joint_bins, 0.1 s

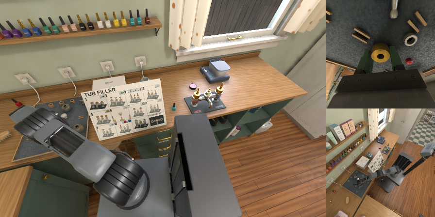R joints 33 69 51 0 60 0, 575 -332 36, -1 0 -100, -54 -84 0, 43. Torso joints 579. Base. Head -95 52. Camera -66 91 739, -5 -61 -79, -100 9 0

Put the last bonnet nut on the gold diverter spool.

128 125 132 128 127 128 90 128 128 128 128 128 128
